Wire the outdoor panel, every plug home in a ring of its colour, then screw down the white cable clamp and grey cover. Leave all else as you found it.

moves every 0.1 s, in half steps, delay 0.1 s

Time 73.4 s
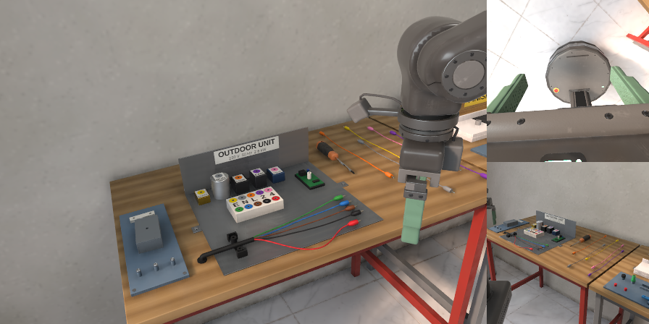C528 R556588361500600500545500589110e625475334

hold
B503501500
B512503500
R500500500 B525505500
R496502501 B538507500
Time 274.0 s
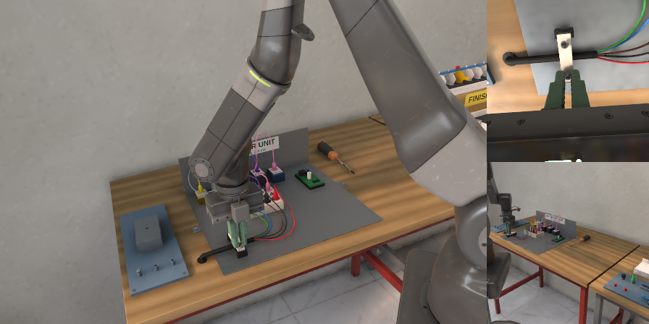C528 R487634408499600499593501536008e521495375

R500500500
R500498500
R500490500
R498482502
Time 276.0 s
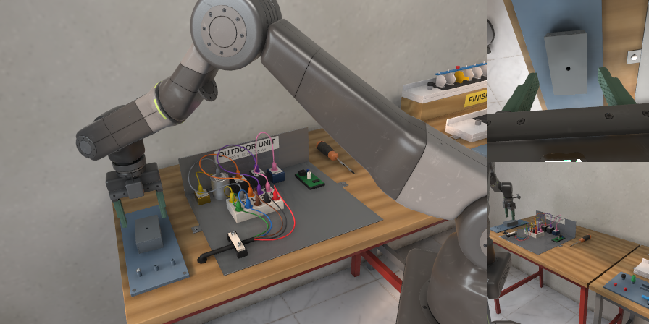C528 R432627425500600500596500529078e498519381

hold
hold
R502508500
R502520502
R502528502
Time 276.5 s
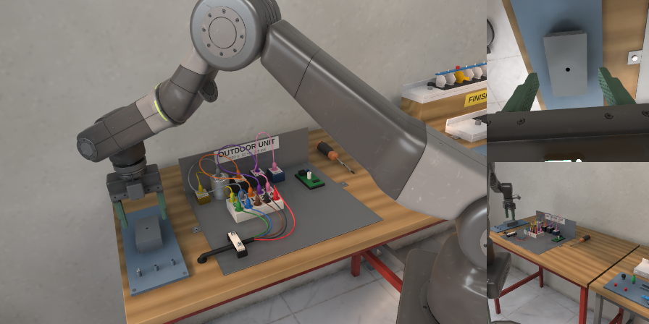C528 R432627425500600500596500529078e498519382

R502530500
R502528498
R500524498
R502516498
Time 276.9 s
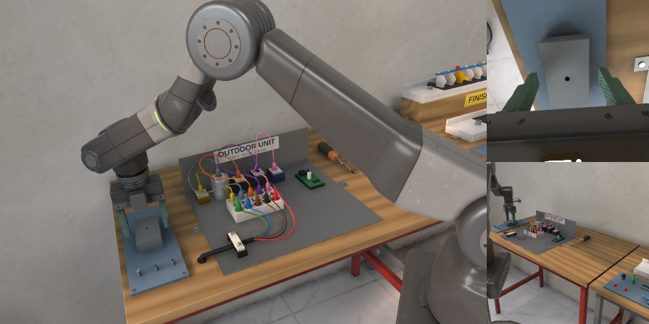C528 R432634426500600500596500529078e496523383

R502510500
hold
hold
R500498498500500502460
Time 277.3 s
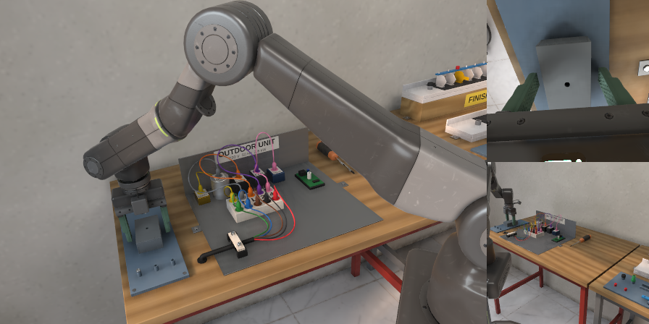C528 R433637426500600500596500529078e495524383

R500498498500500500460
R502498500500500500460
hold
hold
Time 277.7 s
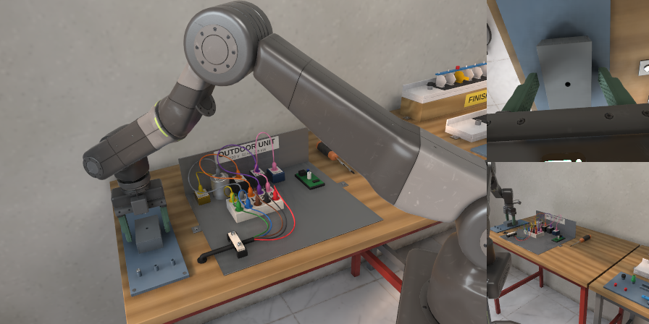C528 R432637426500600500596500529078e495524383

R502498498500500500460
R502498498500500500490
R502498498500500500490
R500498500500500500490
hold
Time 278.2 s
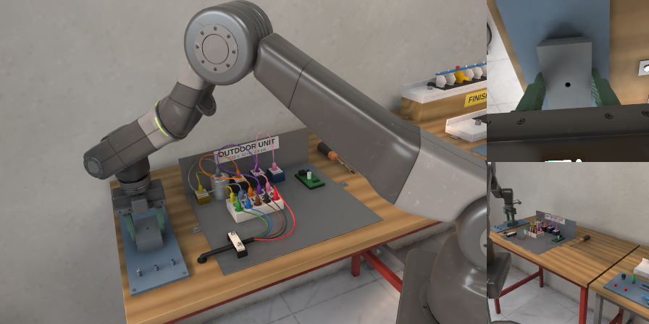C528 R433637426500600500596500529055e495524383

hold
R502498498
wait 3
R502488500
R504472501
R515450505
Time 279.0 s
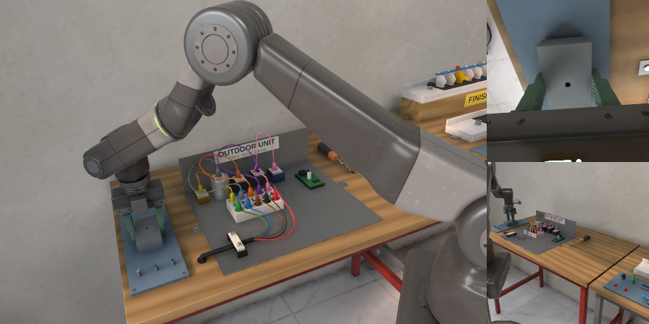C528 R432636426500600500596500529055e495524383

R530434513
R552420526
R571416532500498500500
R587422532
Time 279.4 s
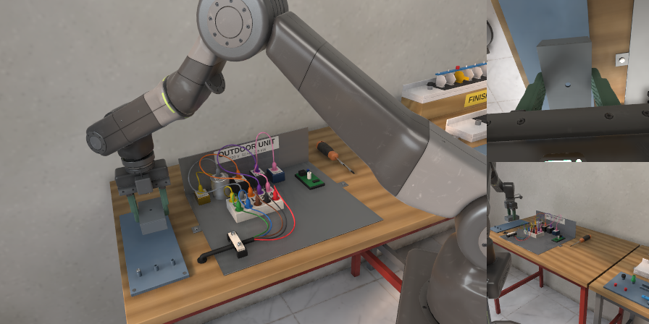C528 R438623429499600500596501529055e503515383

R598436530
R611452525500498498500
R621466519
R626472516500498500500
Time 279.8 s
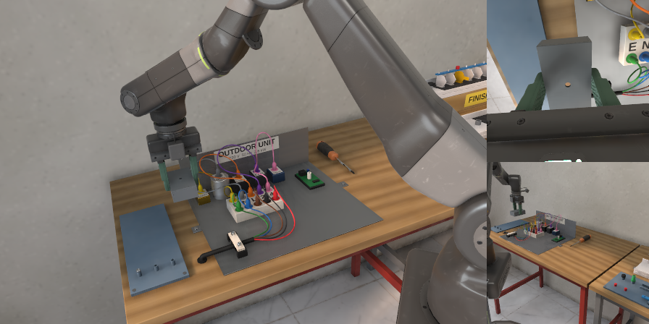C528 R459609435499600500595501530055e518500384

R626476516500498500500
R623482526
R619488537500498498500
R611496554
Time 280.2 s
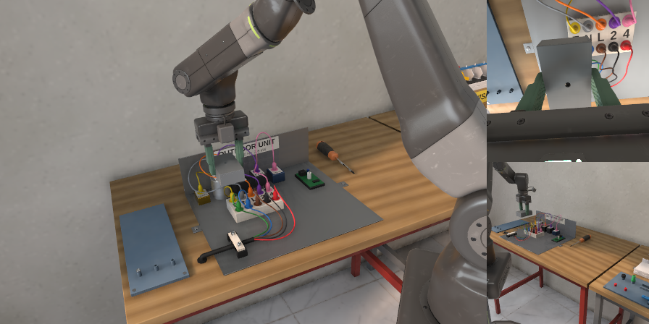C528 R485604440499600500595501532055e534490383

R608502566500498498500
R605508571
R601510572500498500500
R593520570
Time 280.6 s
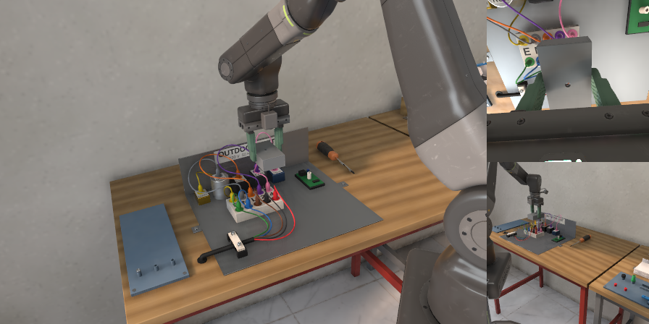C528 R509605453499600499594501533055e544488389

R583530568502498498500
R571540565502498498500
R562548561
R551550555500498500500
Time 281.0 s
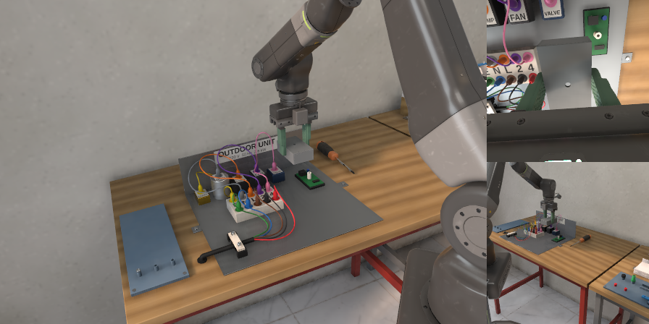C528 R527611468499600499594501534055e549492401

R541548544
R527542527
R514536511
R505526503
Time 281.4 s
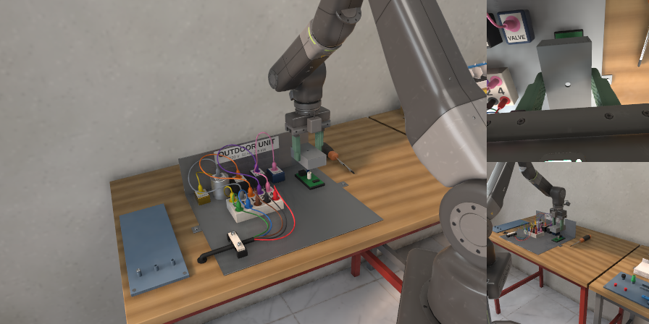C528 R536622478499600499594501535055e550499412

R502516498
R500506498
hold
hold
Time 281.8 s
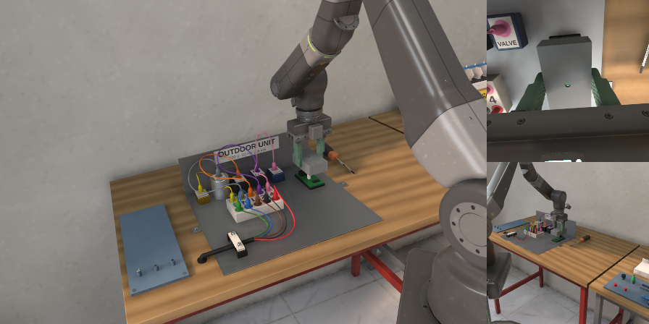C528 R536626478499600499594501535055e549502414

hold
hold
hold
R499498496
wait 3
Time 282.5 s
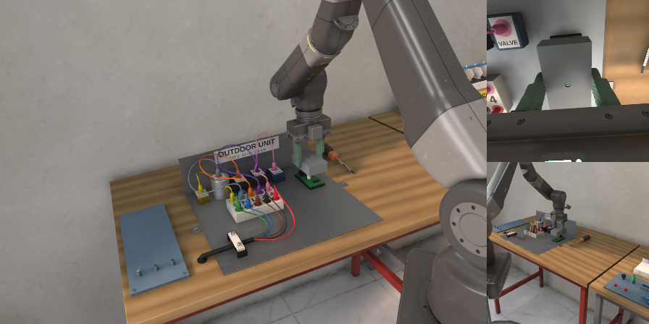C528 R536626478499600499594501535055e549502414

R500500498
R501504496502498498500
R501508496
R501510496
R500510498
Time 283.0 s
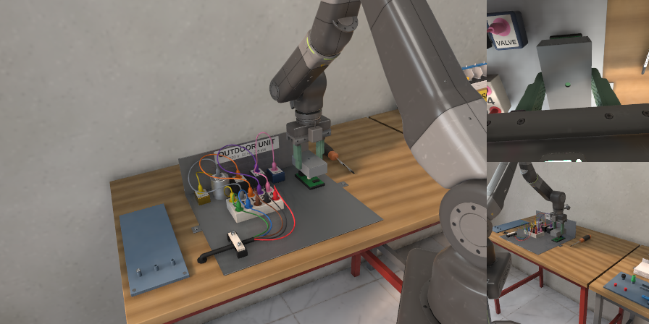C528 R536628478500600500593500536055e548502414

R500510498
R500510498
R500510498
R500508498
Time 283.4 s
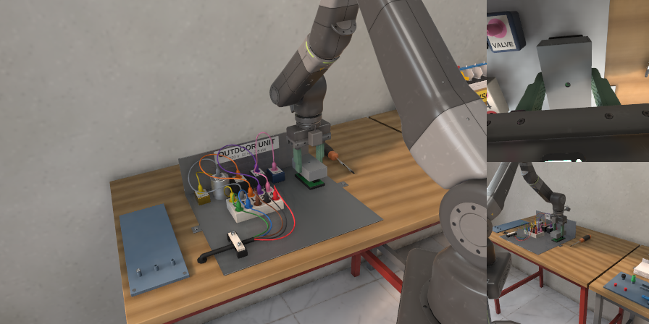C528 R536630478500600500593500536055e548503416

R500508498
R500510498
R500510498
R500510498
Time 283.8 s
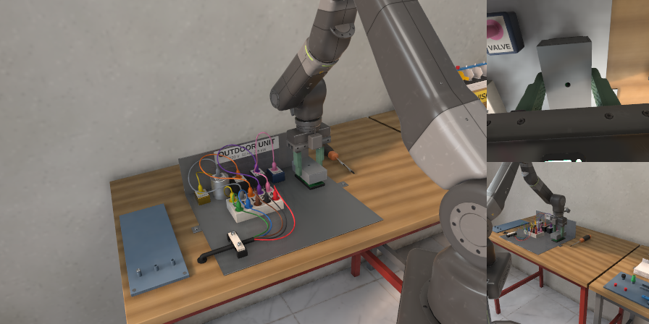C528 R536633478500600500593500536055e547505417

R500510498
R500510498
R500508498
R500508498
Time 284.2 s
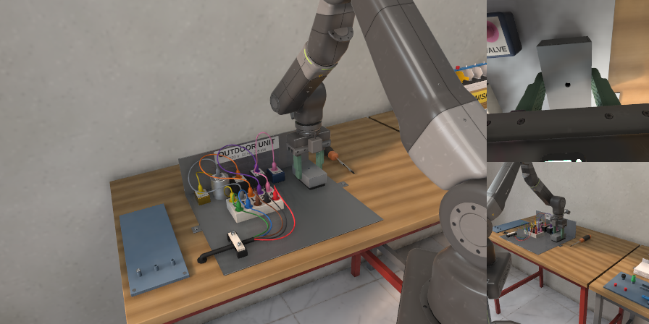C528 R536635478500600500593500536055e546506418

R501508496
R501508496
R500506498
R500504498
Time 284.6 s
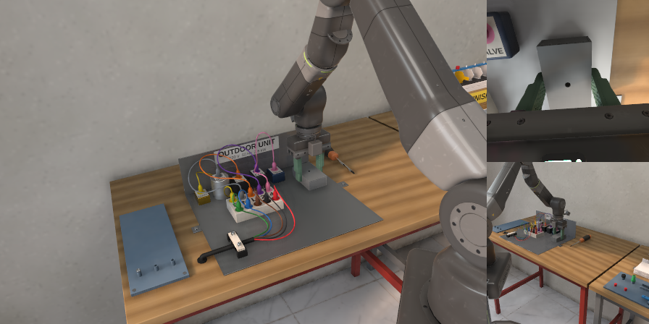C528 R536637478500600500593500536055e546507419

hold
R500500498
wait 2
R500498498
R500498498502500500510
R500498498502500500509
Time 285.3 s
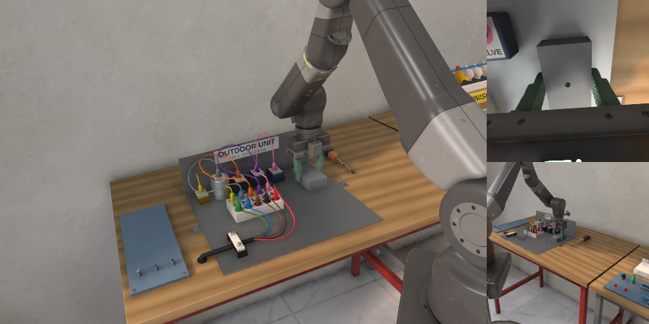C528 R536638478500600500593500536055e546508420

hold
hold
R502496498
R502486498
R501474496
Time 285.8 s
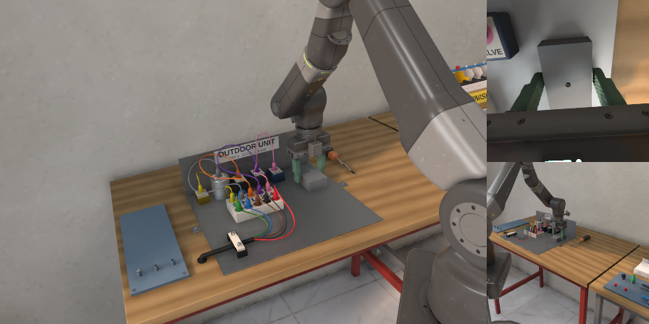C528 R536638478500600501593500536064e546507419

R497456487
R494442474
R485434447
R475434420
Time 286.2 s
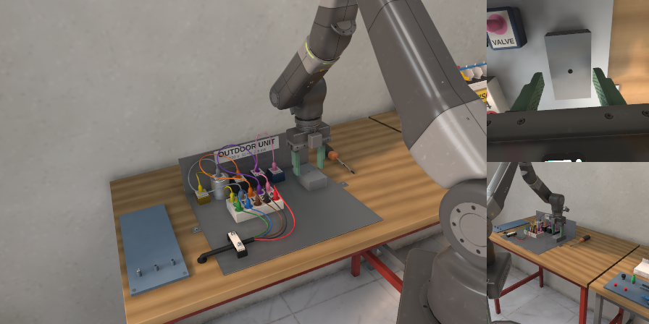C528 R535629476500600501593500536064e548502414

R468434398
R462438389
R447452390
R432468394
